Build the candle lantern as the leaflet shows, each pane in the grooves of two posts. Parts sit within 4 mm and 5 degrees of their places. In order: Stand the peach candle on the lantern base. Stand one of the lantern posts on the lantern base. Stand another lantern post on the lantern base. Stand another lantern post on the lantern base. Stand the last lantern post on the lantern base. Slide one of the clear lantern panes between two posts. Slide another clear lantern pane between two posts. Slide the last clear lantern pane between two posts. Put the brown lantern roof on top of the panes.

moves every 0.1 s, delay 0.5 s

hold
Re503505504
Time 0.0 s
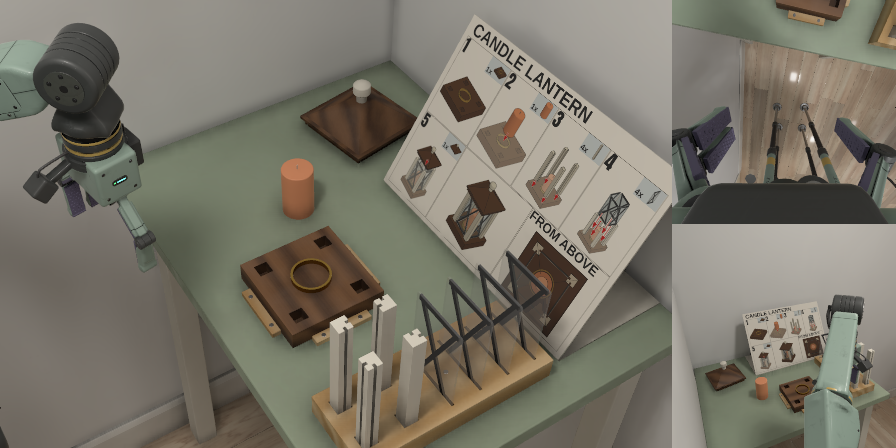C545 R434704441500600500567500426120e351678450

Re506512510
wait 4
B506498504
B518495513
B533491523
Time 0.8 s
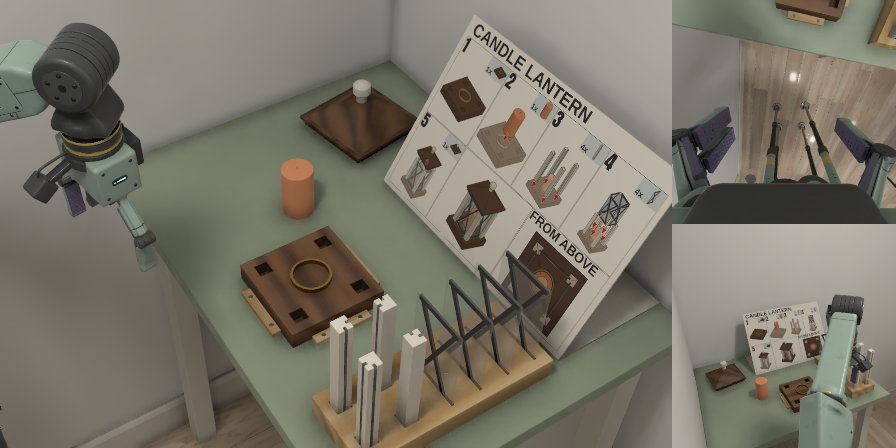C545 R434704441500600500567500426120e353681452

B546487532
B555485538
B561484543
B561484543
B561484543
B553485537
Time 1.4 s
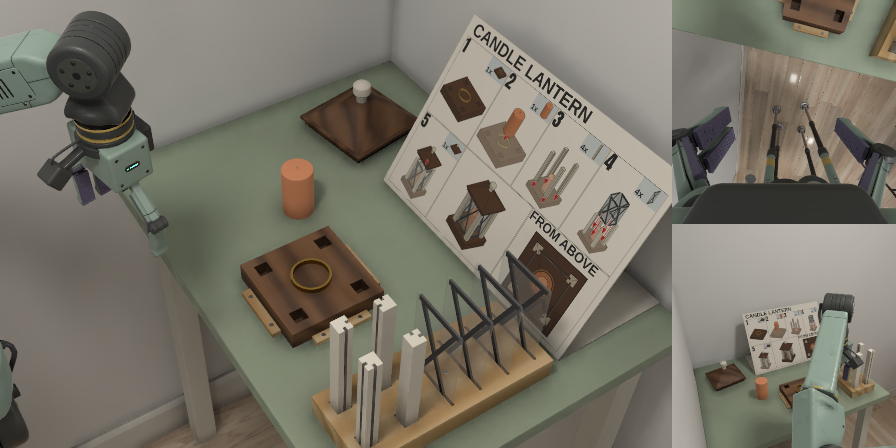C545 R439704450500600500571500429120e357681457

B542488530
B531491522
B516496512
hold
hold
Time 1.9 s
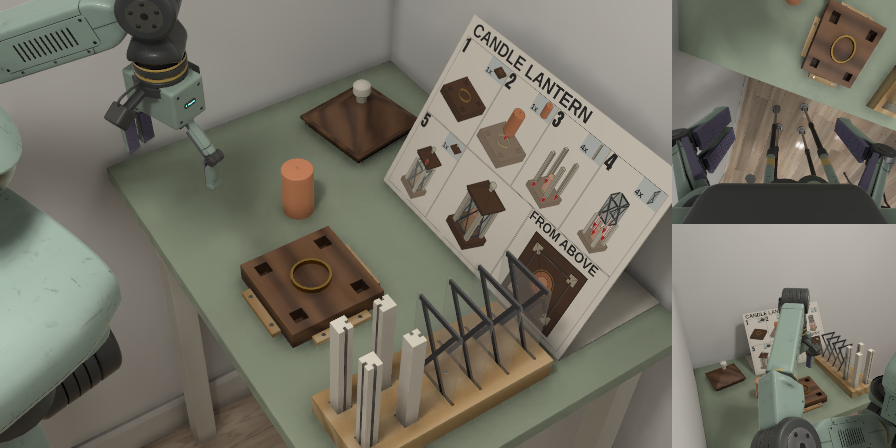C545 R450704477500600500580500441120e368681472

hold
hold
hold
hold
R505504504500498500460
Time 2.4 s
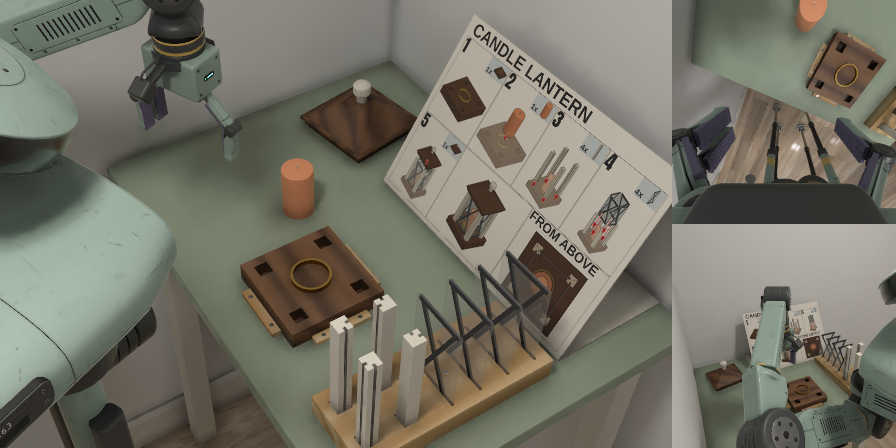C545 R451704485500600500583500444120e370681476

R512509510500495500460
R524517518500491500460
R533524525500488500462
R538528530500486500500e527494518
R540530532501485499500e530495519
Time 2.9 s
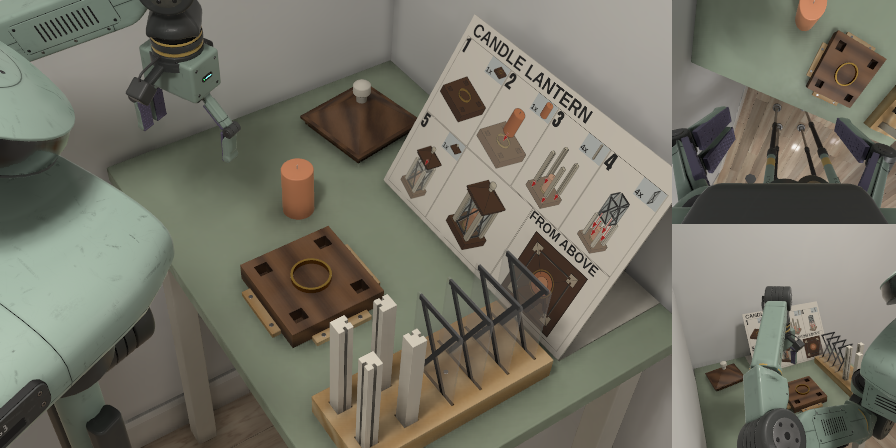C545 R452704485500600500583500445120e370681476

R541530532501485499500e532496519
R538528529501486499500
R533524526501487499500
R527520522501490499500
R520514515501493499500
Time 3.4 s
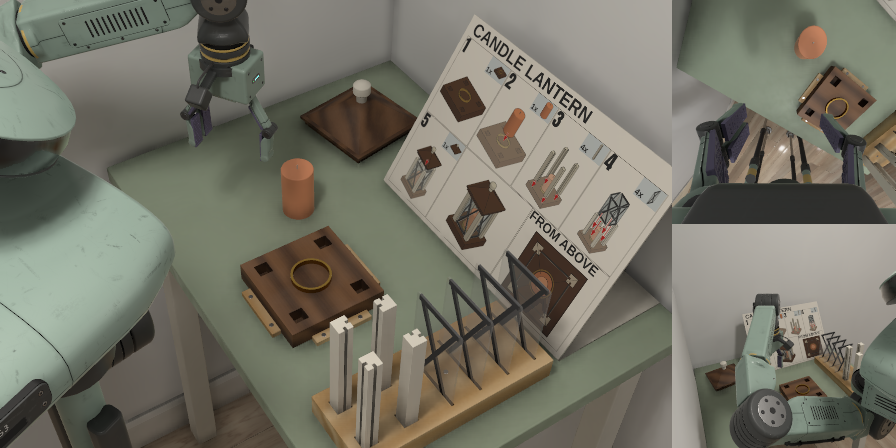C545 R466715496499600499592500461086e379679483

R512508509501496499500
R506503504
R501501501500499500500
R500500500
hold
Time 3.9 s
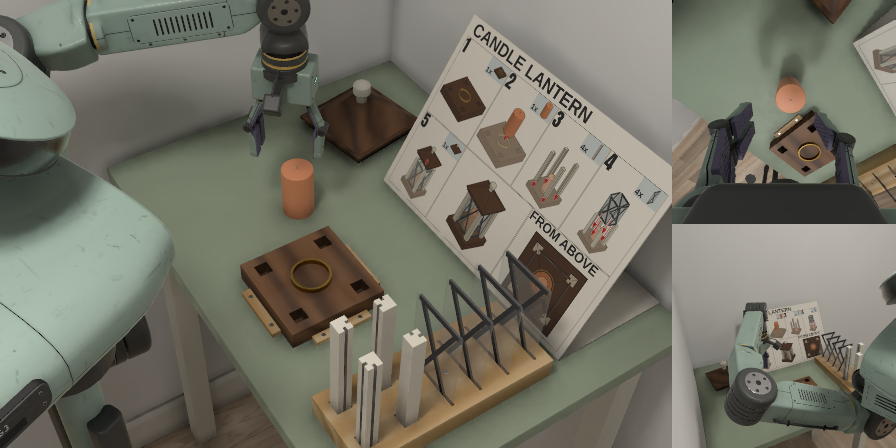C545 R483727509500600499598500481078e394679492

hold
hold
R500506500
R500514500
R499523500
R499528500
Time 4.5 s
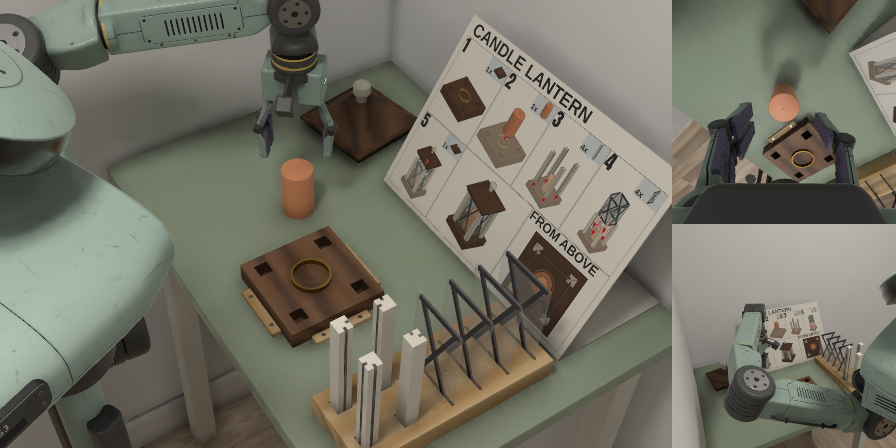C545 R485729511500600500599500484078e397679493

R499528500
R500525500
R500517500
R500510499
R500505499
R500502500
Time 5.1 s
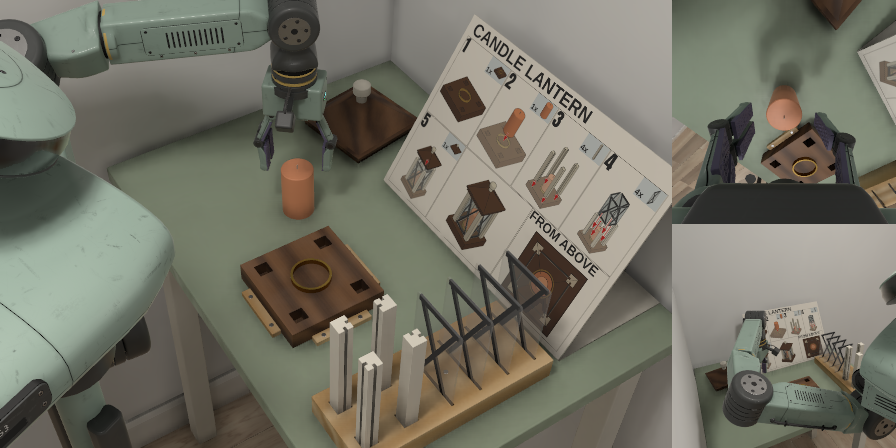C545 R484738511500600500599500484078e396684495

hold
hold
R500500500500500500461
hold
hold
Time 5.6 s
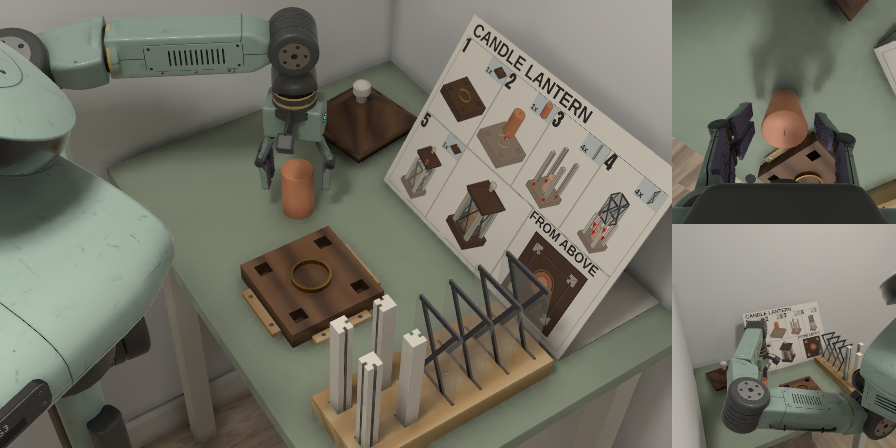C545 R485745511500600500599500484078e396687496

hold
hold
hold
hold
hold
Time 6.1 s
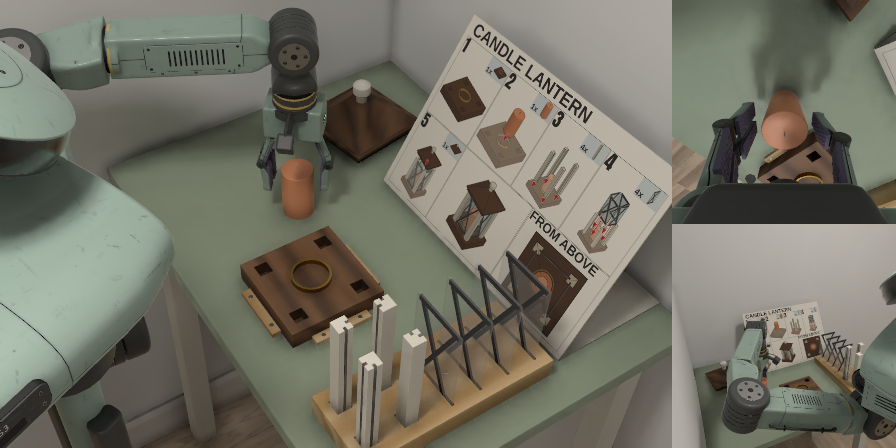C545 R485745511500600500599500484068e396687496

R500499500
R500494500
R500486499
R501469494501497500500
R502456485500492500500e503489497
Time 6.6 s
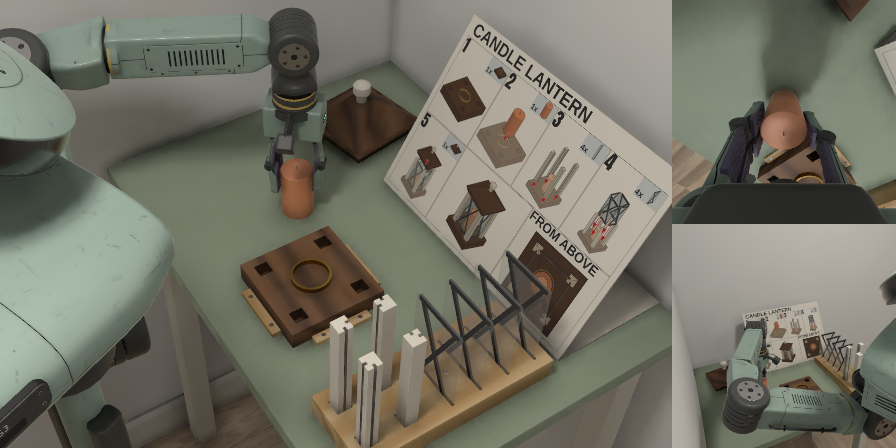C545 R485745511500600500599500484049e396687496

R504463467500484500500e503487496
R507480451500477500500e504492498
R508494441500472500500e507492499
R508498440499471500500e511498503
R508501441499472500500e515499505
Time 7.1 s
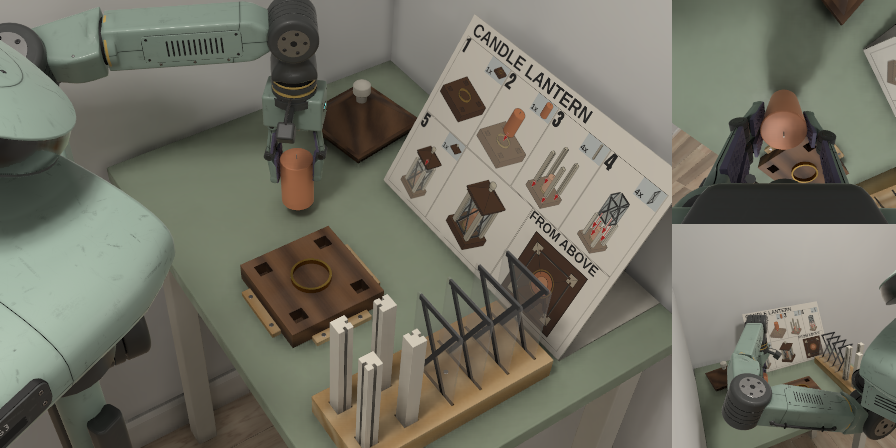C545 R485737509500600501599500487049e396684495

R508503446499474500500e519505509
R506507458499480500500e516503507
R503511474499487500500e510501504
R502511487e504501502
R501508495499498500500e501502501
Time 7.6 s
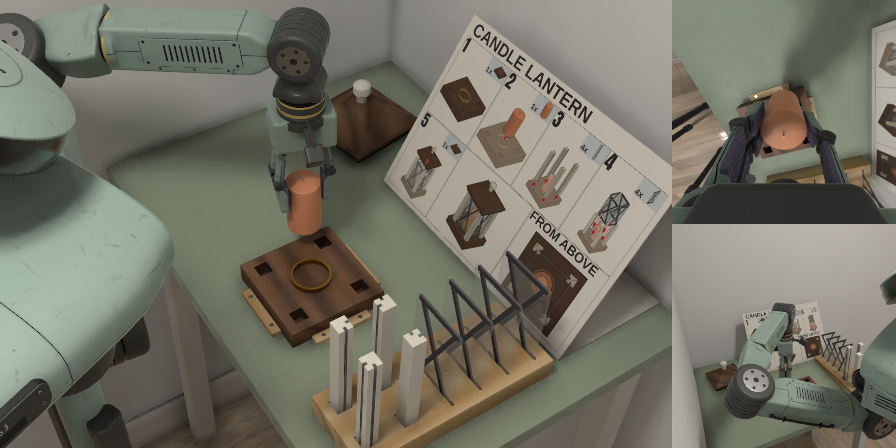C545 R489729481500600501594500534049e400679494

hold
R500501500
hold
hold
hold
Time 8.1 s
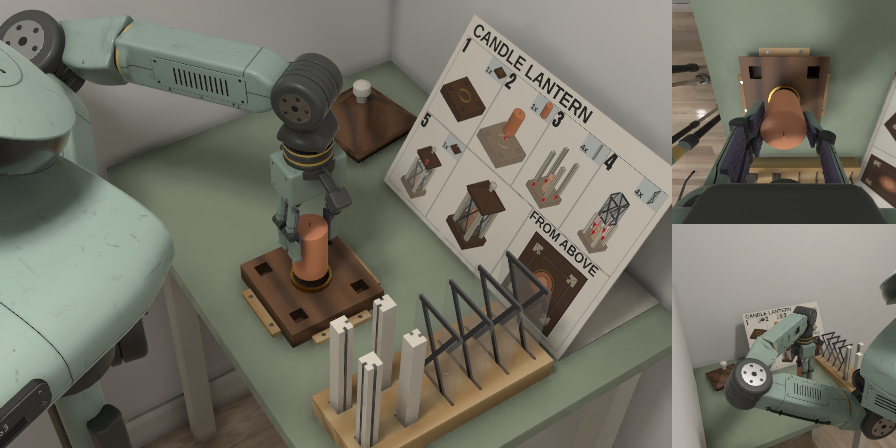C545 R490733468500600500585500553049e405680496

R500500500
R501502500
R501503500
R501504500
R500504500
R500504500
R500505500
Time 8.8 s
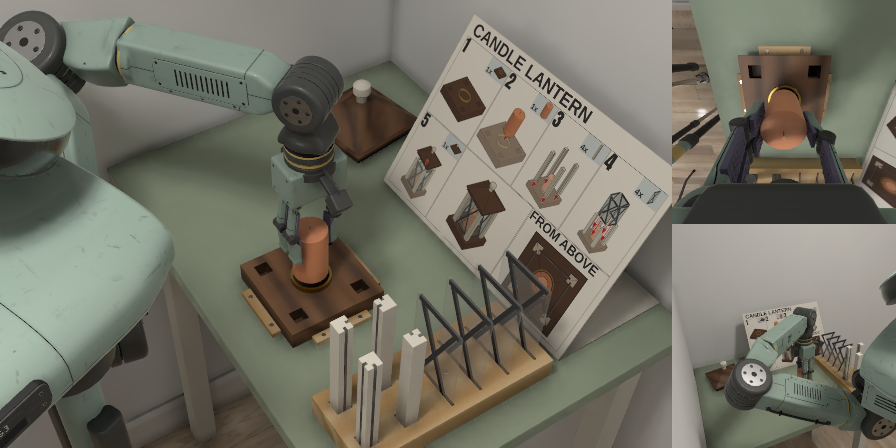C545 R491734468500600500585500553049e405680496

R500505500
R500504500
hold
hold
R500500500
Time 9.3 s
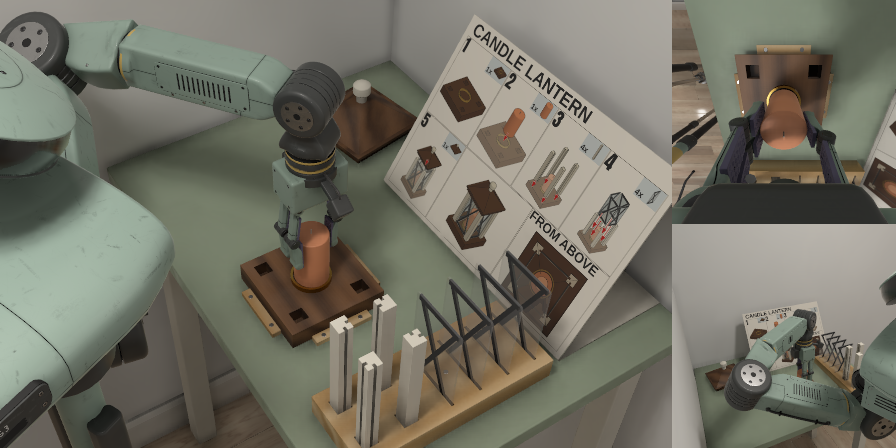C545 R491736468500600500585500553049e406681497

hold
R500500500500500499513
hold
hold
hold
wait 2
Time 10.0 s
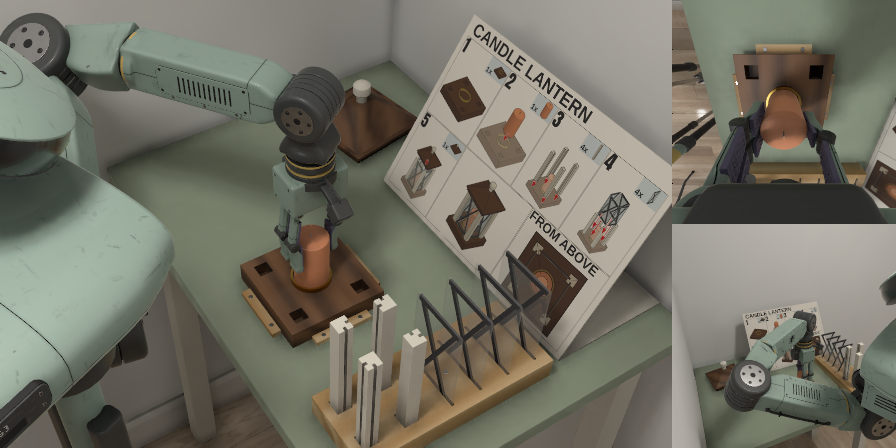C545 R491738468500600500585500553049e406681497

R500495500
R500487500
R500477500
R499468500
R500459498
R501450494
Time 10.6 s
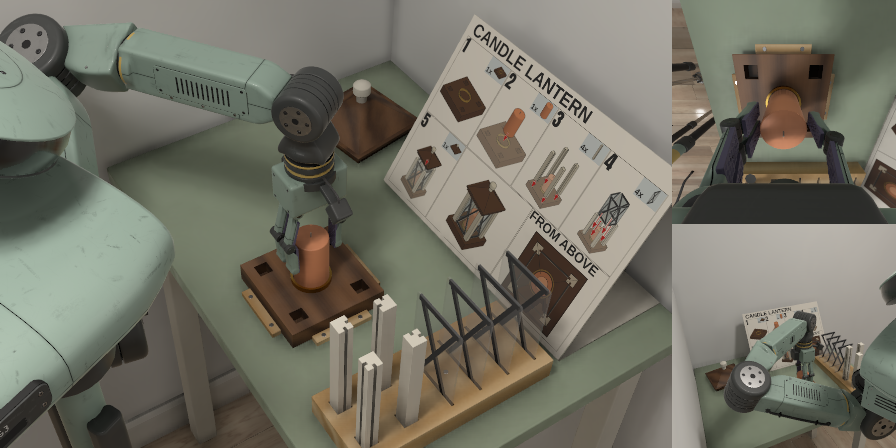C545 R491737468500600500585500553062e405682497

R503448484e516482495
R505452472e525484498
R508461460500500501500e531482497
R510472451e538485497
R510484445e545492500
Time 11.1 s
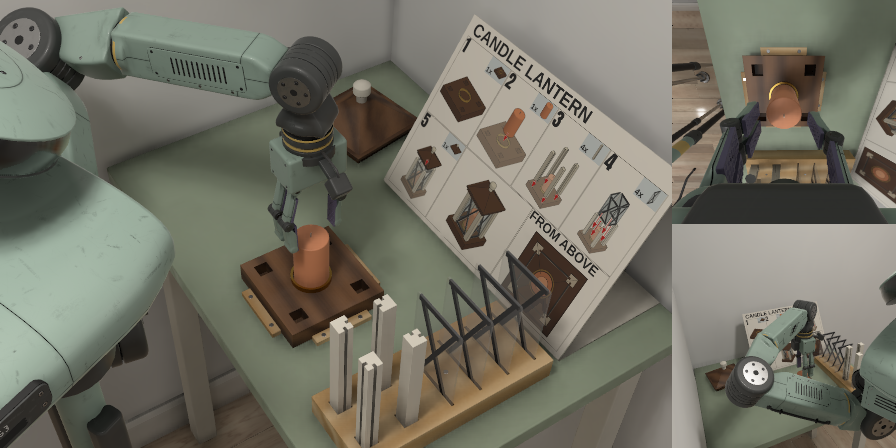C545 R491724468501600500585499553062e405677495

R511494442e549495500
R511501443e554499499
R511504443e560503497
R510505450e556504494
R508505457e548503491
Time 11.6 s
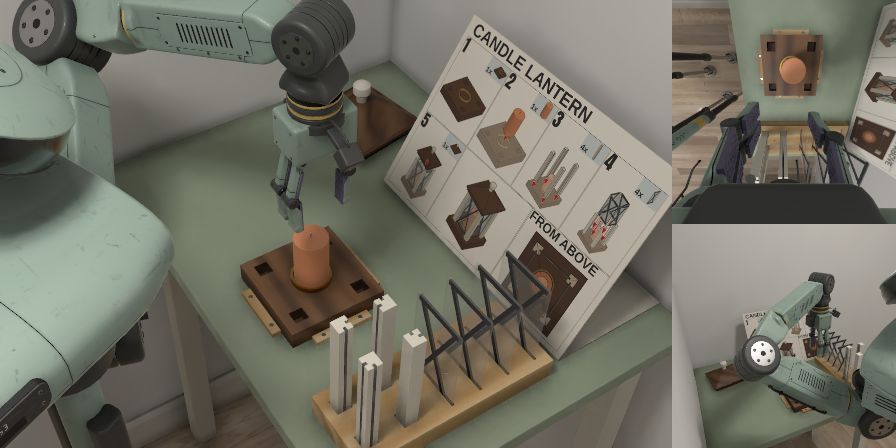C545 R494702450500600501585500553062e422668493

R506504467499499499500e535502491
R504502478e523502494
R502501489e514503497
R501501496
hold
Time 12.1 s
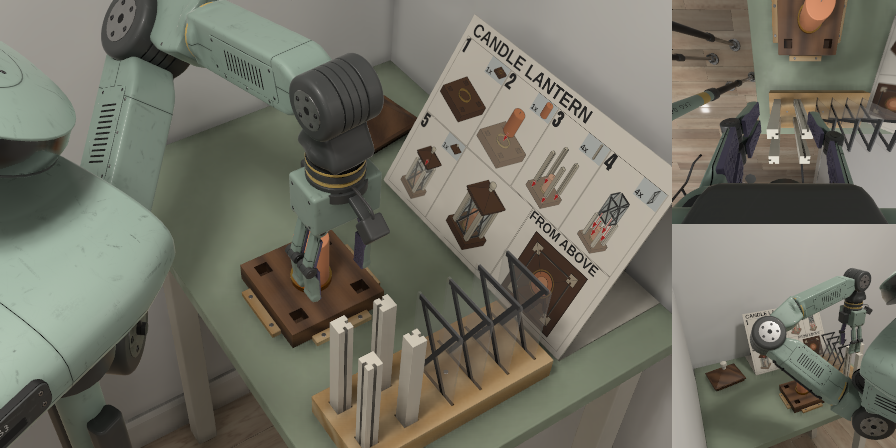C545 R500702422500600501585500553062e449667490

R500500500
hold
hold
R500505501500500500476
R500512501
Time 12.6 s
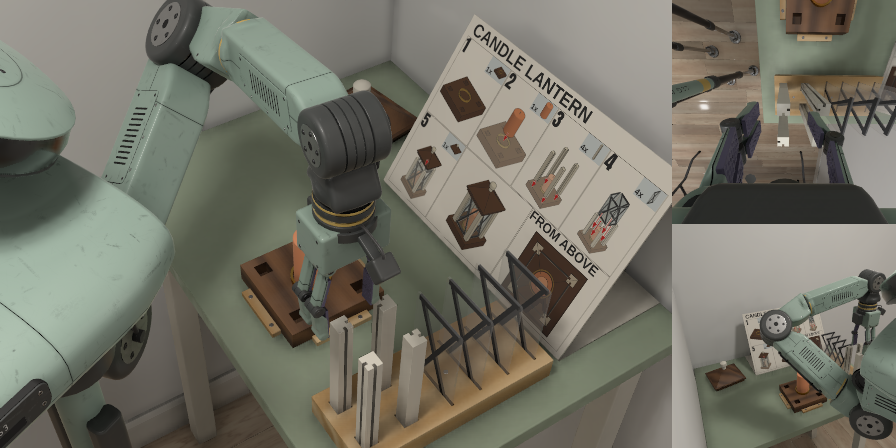C545 R501703414501600500584499554062e456668488

R499520501
R499524500
R500525500
R500522500
R500516500
R500509500
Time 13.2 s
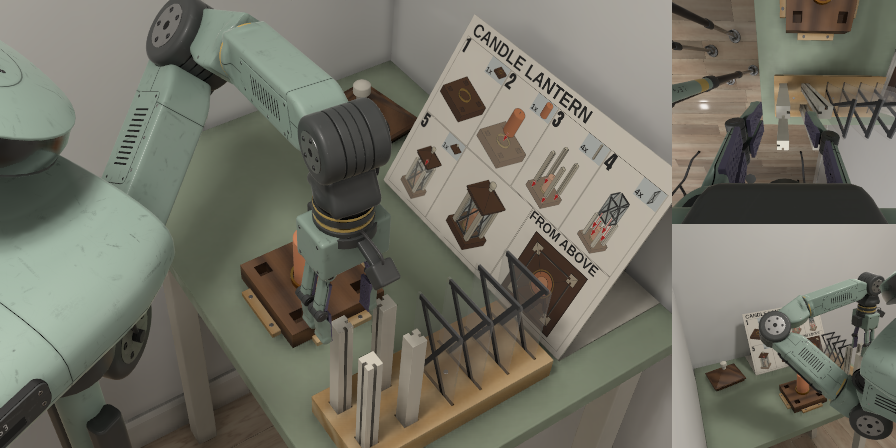C545 R501706415501600500584499554051e456669489

R500504500
hold
hold
R500500500500500500462
hold
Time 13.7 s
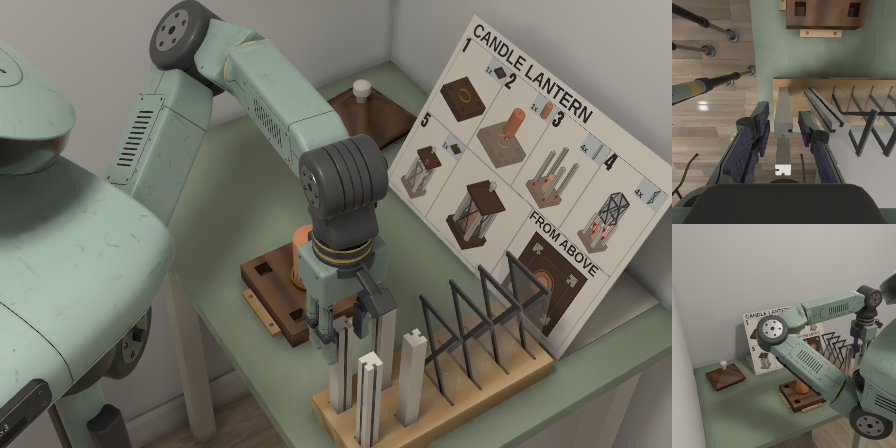C545 R501717415501600500584499554038e456673491

hold
hold
hold
hold
R500499500
R500494500
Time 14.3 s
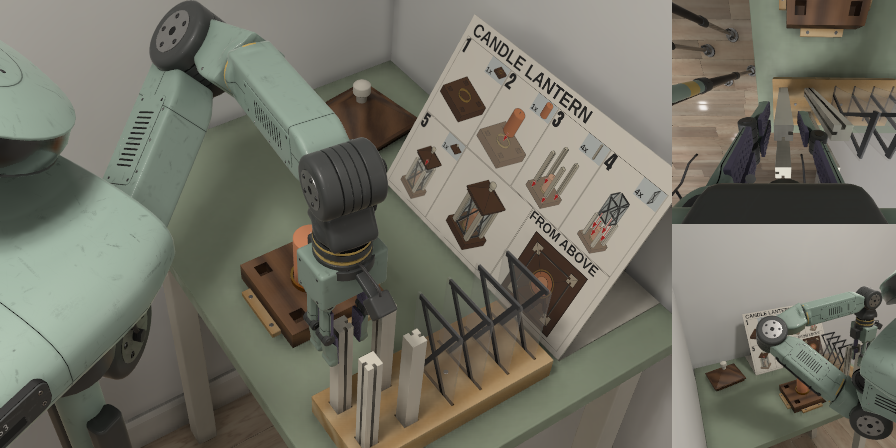C545 R501717415501600500584499554028e456673492

R500488500
R500480500
R499474501
R494469510
R488469521
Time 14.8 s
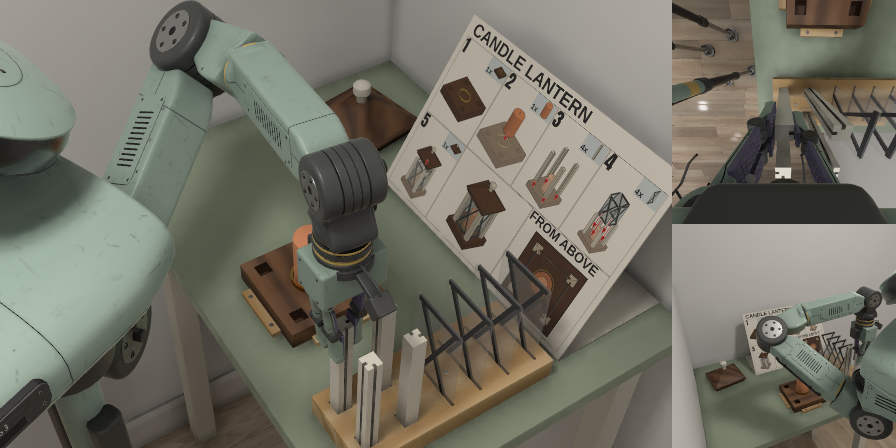C545 R501717415501600500584499554020e456673492

R481480533
R477493540
R475500544
R475501545e450515514
R475501545e434502505
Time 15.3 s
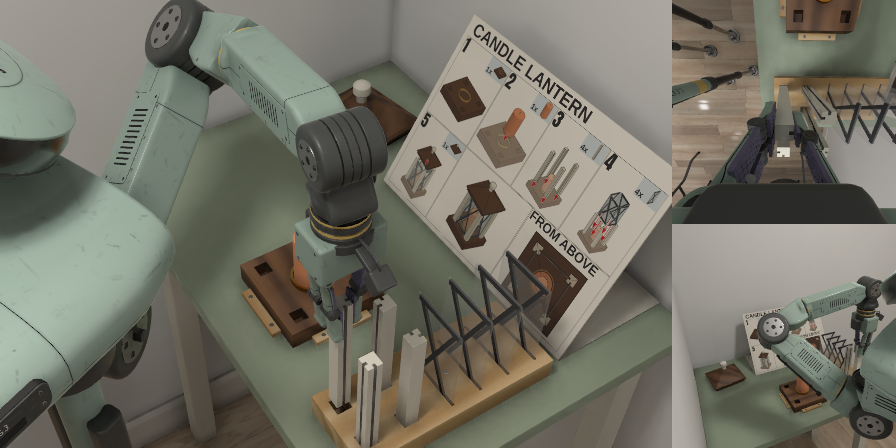C545 R499705417501600500585499553020e452670491

R474500545501500501500e428497498
R475500545e436501494
R477500546e439500489
R481500547e446500487
R484501546e454497484
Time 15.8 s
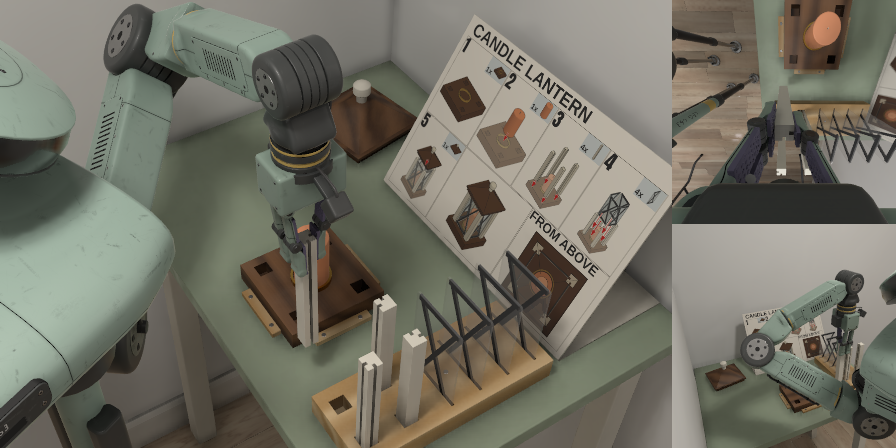C545 R489701436501600499585499553020e436679499

R489508541e461495482
R493515533e472499487
R497518520e485506496
R500517508e494509502
R501513502e498506502
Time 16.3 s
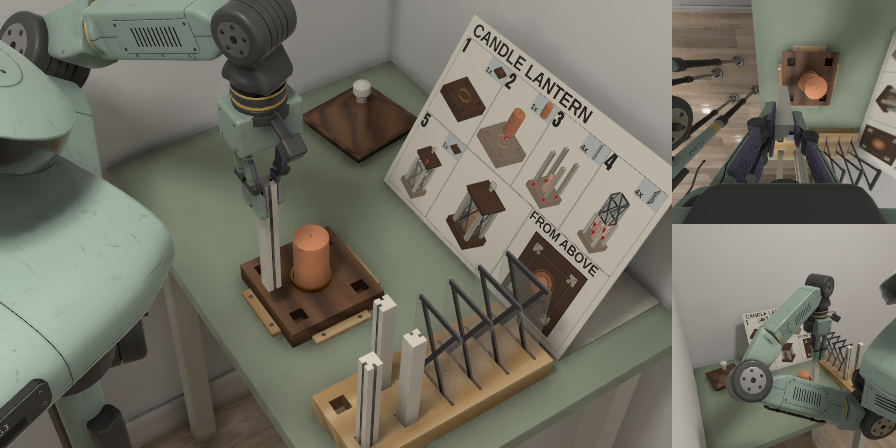C545 R476701461501600500585500553020e399679494

R500509500
hold
hold
hold
hold
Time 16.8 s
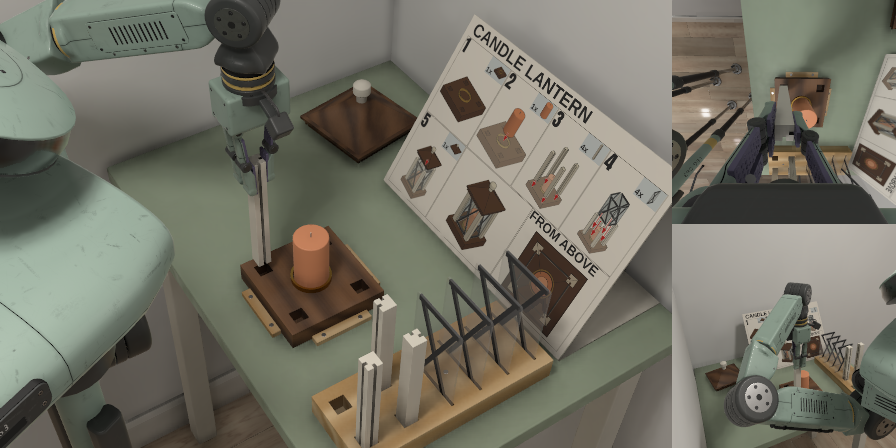C545 R473709473500600500585500553020e391681491

hold
R501501499
R501503499
R501504499
R501504500
R500504500
R500505500
